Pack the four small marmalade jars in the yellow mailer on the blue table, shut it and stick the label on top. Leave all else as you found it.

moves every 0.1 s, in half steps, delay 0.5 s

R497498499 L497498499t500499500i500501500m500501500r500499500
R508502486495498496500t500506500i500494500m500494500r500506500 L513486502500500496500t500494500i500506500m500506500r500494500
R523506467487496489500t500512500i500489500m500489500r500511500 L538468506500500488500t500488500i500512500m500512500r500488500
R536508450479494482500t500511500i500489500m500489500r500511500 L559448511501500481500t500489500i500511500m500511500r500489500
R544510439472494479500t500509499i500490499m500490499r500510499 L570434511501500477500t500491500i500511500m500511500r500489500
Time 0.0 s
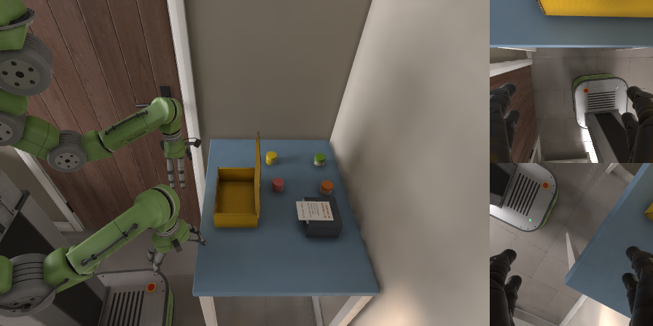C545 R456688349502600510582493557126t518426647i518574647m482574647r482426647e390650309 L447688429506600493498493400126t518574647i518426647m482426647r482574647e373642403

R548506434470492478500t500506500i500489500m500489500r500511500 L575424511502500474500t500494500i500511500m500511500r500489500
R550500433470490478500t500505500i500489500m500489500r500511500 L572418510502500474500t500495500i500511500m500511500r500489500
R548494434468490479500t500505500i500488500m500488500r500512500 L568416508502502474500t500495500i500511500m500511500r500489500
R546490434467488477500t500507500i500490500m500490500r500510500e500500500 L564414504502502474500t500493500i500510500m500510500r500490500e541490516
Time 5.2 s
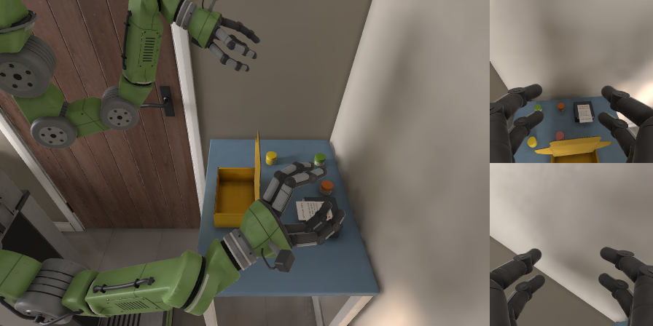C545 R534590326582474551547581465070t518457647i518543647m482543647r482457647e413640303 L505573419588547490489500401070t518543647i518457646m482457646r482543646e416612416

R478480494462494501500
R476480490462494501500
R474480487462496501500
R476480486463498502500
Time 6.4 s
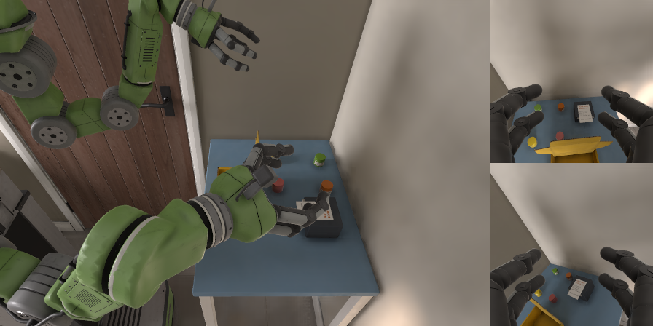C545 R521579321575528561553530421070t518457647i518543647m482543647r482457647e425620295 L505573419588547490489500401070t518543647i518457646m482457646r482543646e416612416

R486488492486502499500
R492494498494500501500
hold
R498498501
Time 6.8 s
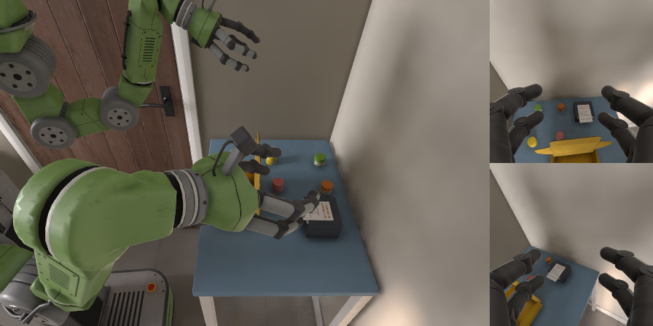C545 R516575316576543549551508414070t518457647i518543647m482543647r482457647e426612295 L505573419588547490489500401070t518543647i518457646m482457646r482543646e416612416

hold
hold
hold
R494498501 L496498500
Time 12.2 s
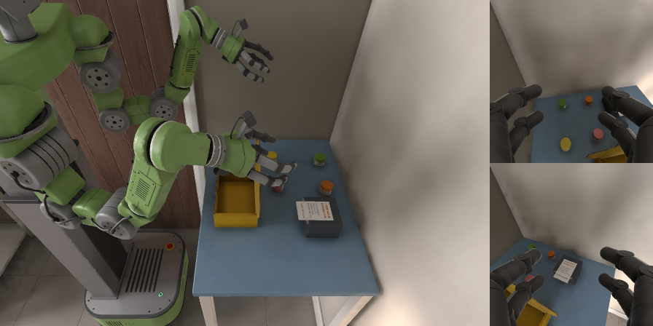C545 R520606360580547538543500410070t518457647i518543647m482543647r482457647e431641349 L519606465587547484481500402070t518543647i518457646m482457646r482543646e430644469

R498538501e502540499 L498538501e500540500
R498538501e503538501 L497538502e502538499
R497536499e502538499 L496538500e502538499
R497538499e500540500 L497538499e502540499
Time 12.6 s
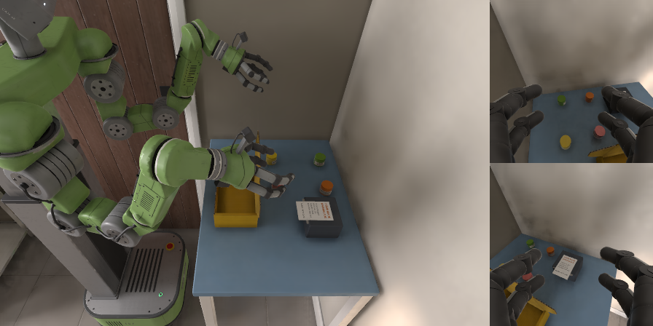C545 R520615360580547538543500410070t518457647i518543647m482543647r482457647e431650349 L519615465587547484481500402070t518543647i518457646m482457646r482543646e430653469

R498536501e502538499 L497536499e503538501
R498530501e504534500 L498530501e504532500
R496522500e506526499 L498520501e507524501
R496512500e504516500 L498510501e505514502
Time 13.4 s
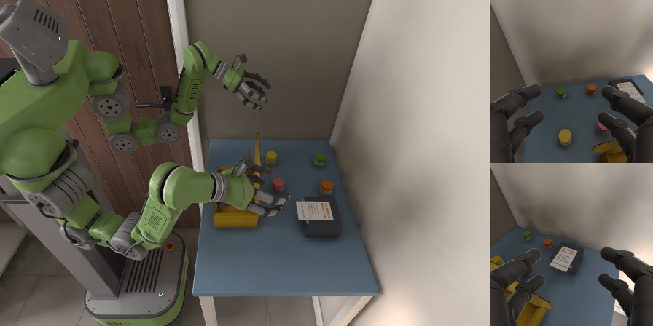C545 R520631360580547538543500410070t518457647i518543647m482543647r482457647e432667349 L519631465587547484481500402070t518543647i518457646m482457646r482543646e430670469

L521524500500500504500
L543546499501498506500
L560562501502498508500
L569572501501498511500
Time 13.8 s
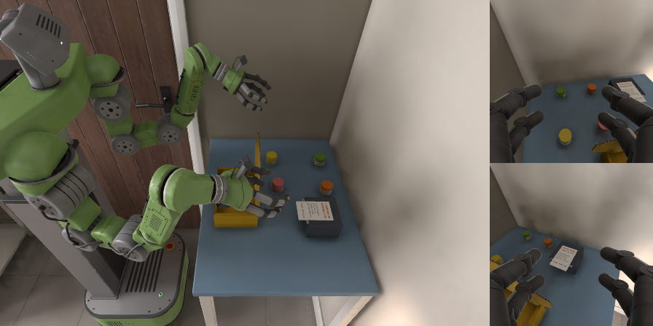C545 R520632360580547538543500410070t518457647i518543647m482543647r482457647e432669348 L519632465587547484481500402070t518543647i518457646m482457646r482543646e431671469

L573576500502498512500
L573576500504496511500
L571574500503496510500
L572574499501498511500
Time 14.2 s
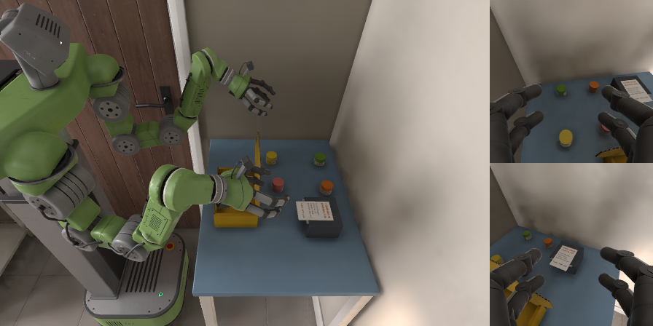C545 R520632360580547538543500410070t518457647i518543647m482543647r482457647e432669348 L526639465585550485482500402070t518543647i518457646m482457646r482543646e432673468

L573574500501498511500
L573576500503496510500
L573576500503496510500
L572574501500496509500
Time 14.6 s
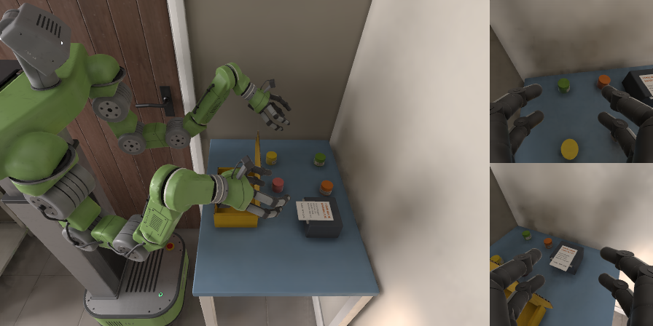C545 R520632360580547538543500410070t518457647i518543647m482543647r482457647e432669348 L542656465580559487484500401070t518543647i518457646m482457646r482543646e438675467

L570572502500498509500
L566566500502498508500
L552550499501498506500
L534536499502498503500
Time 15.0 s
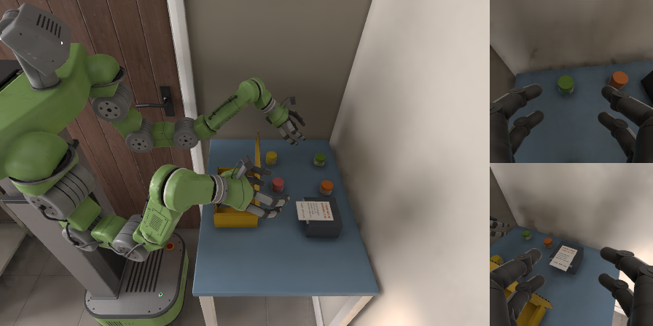C545 R520632360580547538543500410070t518457647i518543647m482543647r482457647e432669348 L559673465574566489486500401070t518543647i518457646m482457646r482543646e447674466

L516516500
L503502501
hold
hold
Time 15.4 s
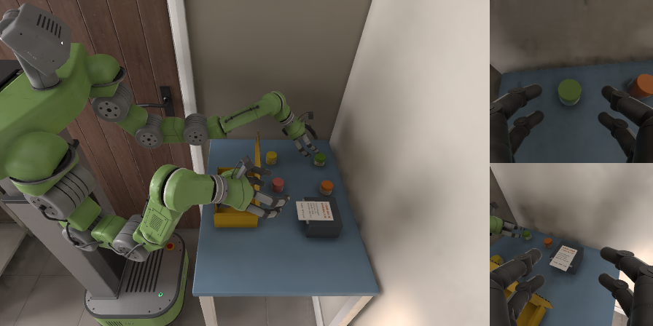C545 R520632360580547538543500410070t518457647i518543647m482543647r482457647e432669348 L572687466569572491487500401070t518543647i518457646m482457646r482543646e457669466

hold
hold
L500498500
L500498500
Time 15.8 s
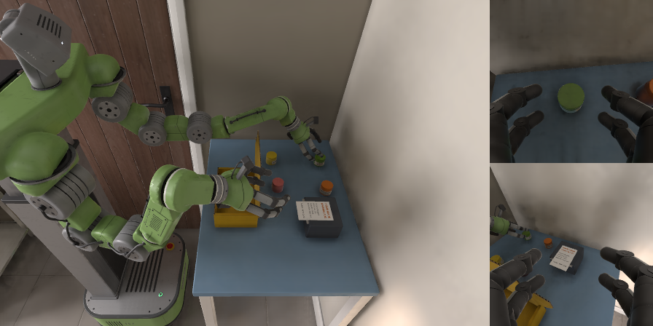C545 R520632360580547538543500410070t518457647i518543647m482543647r482457647e432669348 L577693466568573492488500401070t518543647i518457646m482457646r482543646e460666466

hold
hold
L504512500498500501500t500495500i500505500m500505500r500495500
L509526500e510502501
L512530500t500495500i500505500m500505500r500495500e510504501
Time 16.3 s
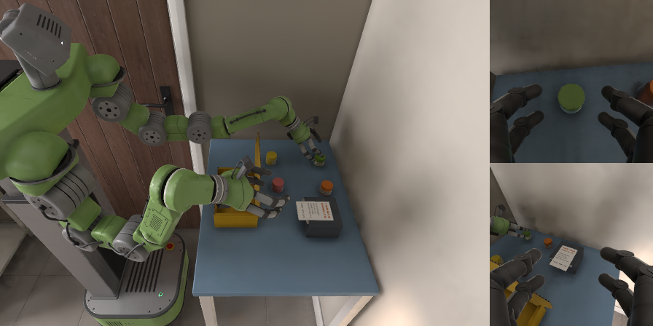C545 R520632360580547538543500410070t518457647i518543647m482543647r482457647e432669348 L578693466568573492488500401070t518543647i518457646m482457646r482543646e460666466

L511526499t500495500i500505500m500505500r500495500e511502499
Re495494503 L511524499t500495500i500505500m500505500r500495500e509498500
L508524498t500495500i500505500m500505500r500495500
L508524498t500495500i500505500m500505500r500495500
L506524499t500495500i500505500m500505500r500495500
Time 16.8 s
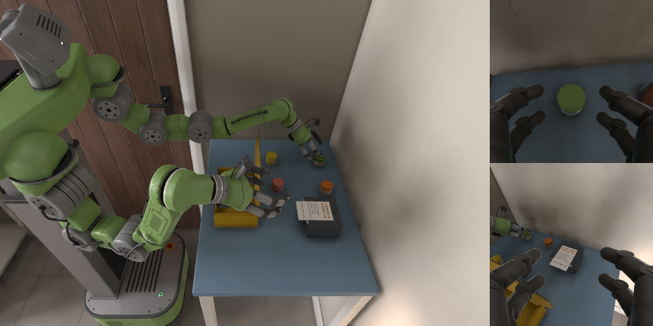C545 R520632360580547538543500410070t518457647i518543647m482543647r482457647e432669348 L579696466567573492488500401063t518540647i518460646m482460646r482540646e461666466

L504514500t500495500i500505500m500505500r500495500
Lt500495500i500504500m500504500r500496500
Lt500495500i500505500m500505500r500495500
Lt500495500i500504500m500504500r500496500
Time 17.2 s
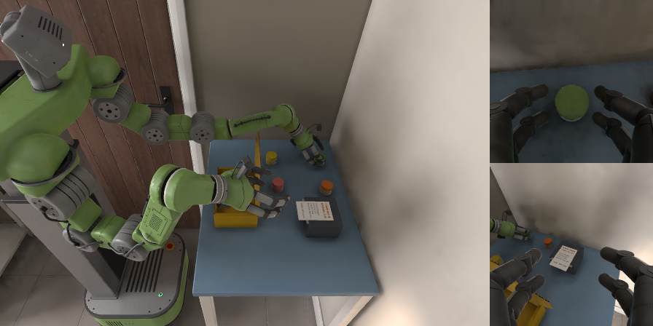C545 R520632360580547538543500410070t518457647i518543647m482543647r482457647e431668349 L582702465567573492488500401052t518534647i518466646m482466646r482534646e463667466

Lt500495500i500504500m500504500r500496500
Lt500499500i500504500m500499500r500501500
Li500504500r500501500
Lt500495499i500505499m500507499r500494499
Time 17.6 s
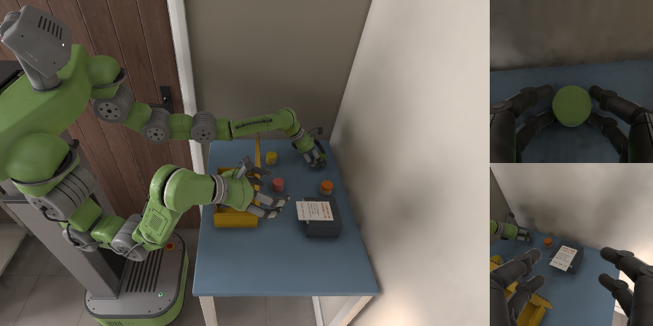C545 R520632360580547538543500410070t518457647i518543647m482543647r482457647e432668349 L584705465568573492488500401040t518527647i518471646m482471646r482529646e464666466

Lt500487496i500513496m500516496r500484496
Lt500485495i500516494m500519494r500481494
Li500516494
L496498500t500488496
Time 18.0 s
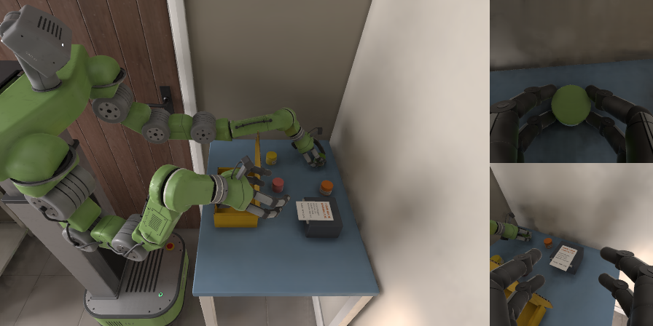C545 R520632360580547538543500410070t518457647i518543647m482543647r482457647e431668349 L583705465568573492488500401032t518523647i518475646m482473647r482526647e464666466

hold
hold
L494476501
L487452501500498500500
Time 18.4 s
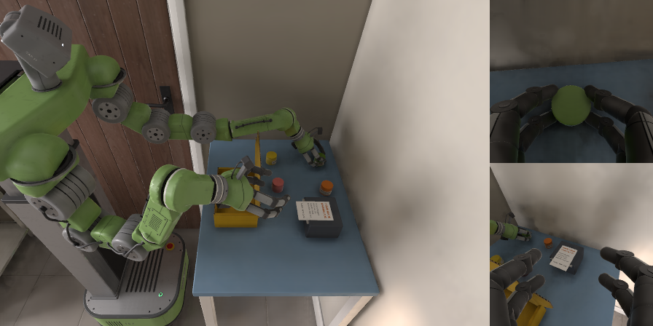C545 R520632360580547538543500410070t518457647i518543647m482543647r482457647e432668349 L583705465568573492488500401028t519521646i518477646m482475646r482524646e464666466

L460438502i500517494m500519494r500482494
L429442503500498500500t500486495i500519493m500521493r500480493
L413440507500496500500t500484494i500521492m500524491r500477492
L410440506500496500500t499483493i500522491m500525490r500476491
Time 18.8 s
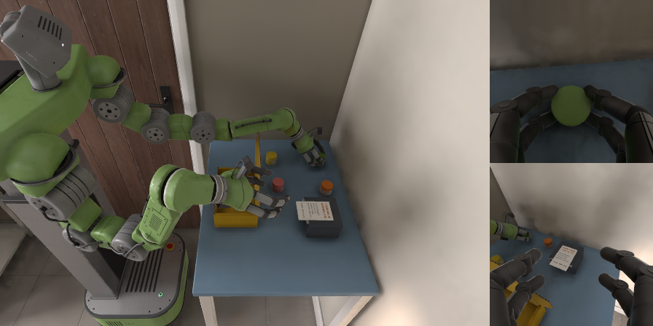C545 R520632360580547538543500410070t518457647i518543647m482543647r482457647e432668349 L583705465568573492488500401027t519521646i518478646m482475646r482524646e464667466

L410444506499496503500i500522492m500525491
Re501500502 L411444508499496503500e460516502
L411442508
L412442506499498503500
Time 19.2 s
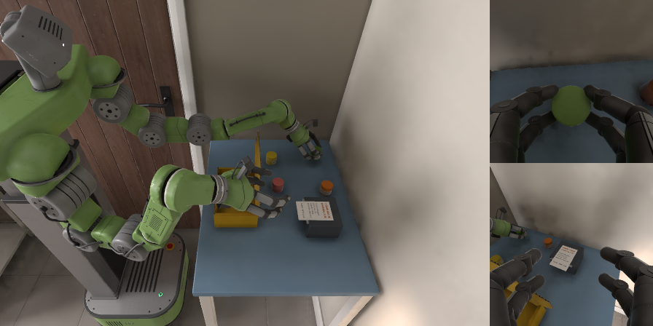C545 R520632360580547538543500410070t518457647i518543647m482543647r482457647e431668349 L575694466568573493489500401027t519521646i518478646m482475646r482524646e458670465

L411440504499498503500
L411438501
L411438497499498503500
L412440489
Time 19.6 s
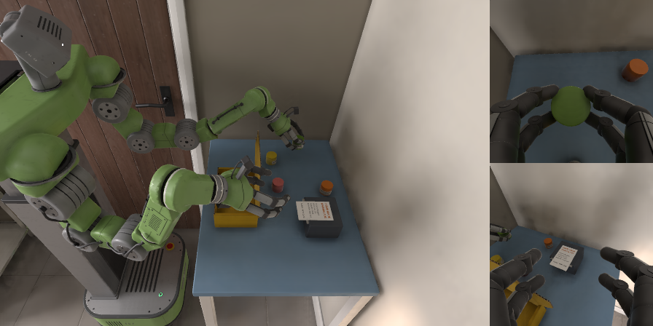C545 R520632360580547538543500410070t518457647i518543647m482543647r482457647e431668349 L555681467569573495493500400026t518520646i518478645m482475646r482524646e446676465

L412442478
L415446467501498502500
L421460448501496502500
L429476430499496503500
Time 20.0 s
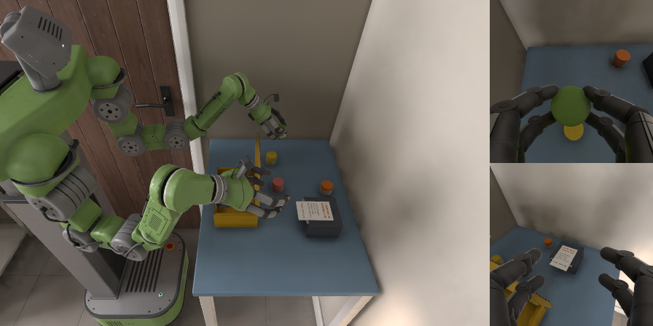C545 R520632360580547538543500410070t518457647i518543647m482543647r482457647e431668349 L536669468569573496494500400026t518520646i518478645m482475646r482524646e437676465

L444498415499496503500
L458516407499494503500
L472534404499494503500
L480546406498494501500
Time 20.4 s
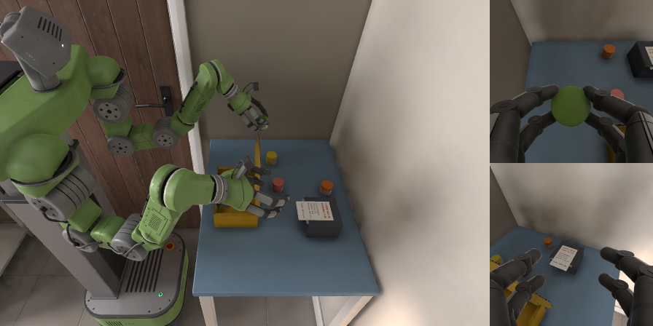C545 R520632360580547538543500410070t518457647i518543647m482543647r482457647e431668349 L517656464569573497496500400026t518520646i518478645m482475646r482524646e427672463

L489558415498494501500
L495568425
L501578440500498500500
L504580457
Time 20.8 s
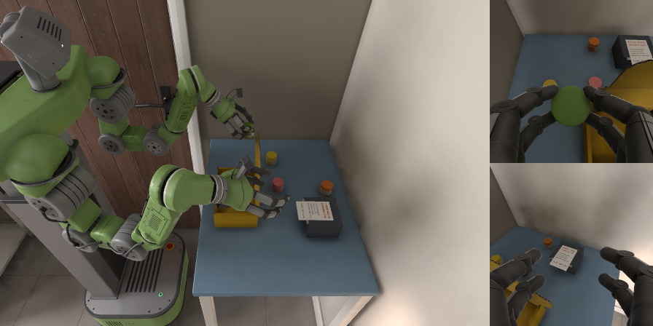C545 R520632360580547538543500410070t518457647i518543647m482543647r482457647e432668349 L505655447568573500500500400026t518520646i518478645m482475646r482524646e421674455

L504566475
L503548489
L501524497t500485494m500525490
hold
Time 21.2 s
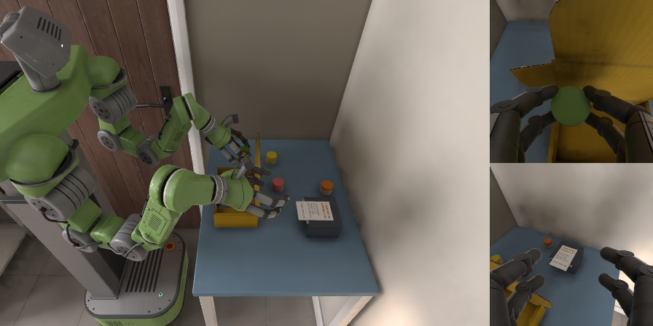C545 R520632360580547538543500410070t518457647i518543647m482543647r482457647e432668349 L503668428568573503504500400026t518520646i518478645m482475646r482524646e417682447

hold
L499524503500502500500
L504550503
L504560503
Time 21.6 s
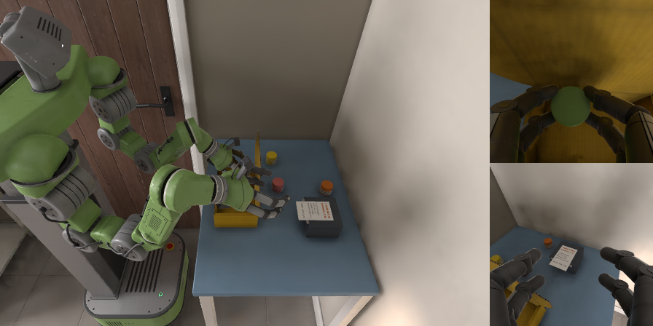C545 R520632360580547538543500410070t518457647i518543647m482543647r482457647e431668349 L504682421568573504505500400026t518520646i518478645m482475646r482524646e413690447

L504560503
L503552501
L501542502
L501532502
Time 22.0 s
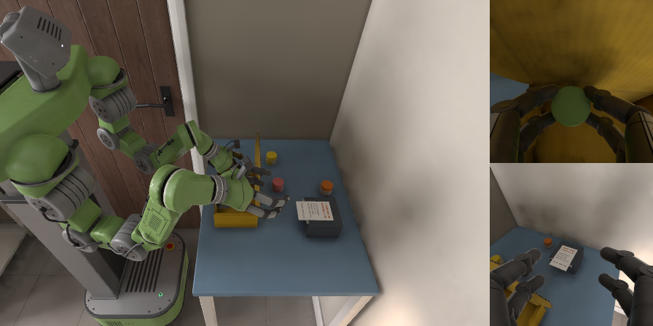C545 R520632360580547538543500410070t518457647i518543647m482543647r482457647e431668349 L504686421568573503504500400026t519520646i518478645m482475646r482524646e412691448

L501522502
L498512501
hold
hold
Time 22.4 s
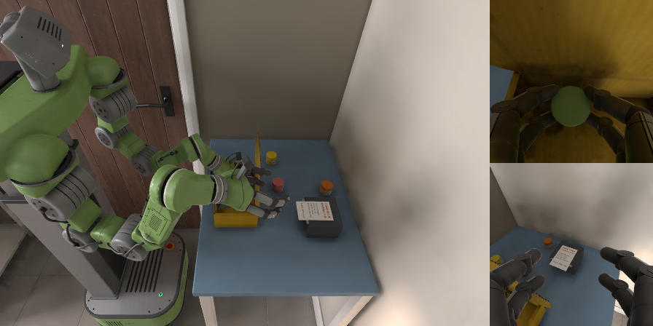C545 R520632360580547538543500410070t518457647i518543647m482543647r482457647e431668349 L506699421568573503504500400026t519520646i518478645m482475646r482524646e408697450

L498500501
Lt500488496i500516495m500519494r500482494
L498498501t500496499i500506499m500507499r500494499
Lt500501500i500499500m500499500r500501500
